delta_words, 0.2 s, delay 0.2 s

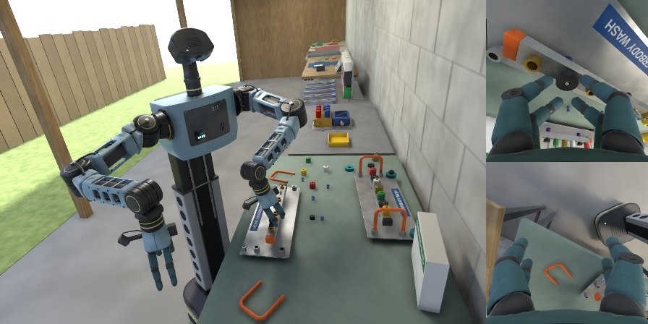R -282 577 625, 1 100 0, -26 0 97, 112, tips 18 -65 131, 19 65 131, -19 65 131, -19 -65 131. L 42 680 936, 29 95 10, -31 0 95, 37, tips 19 26 131, 19 -28 131, -19 -14 128, -19 15 128. Base. Camera 1607, -5 43 90, 99 12 0

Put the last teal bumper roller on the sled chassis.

R right 0t500501500i500499500m500500500r500500500 L right 19 up 29 away 20 tipnear 3 ccw 6 open 4t499503500i500499499m500486503r500514503 B500500500
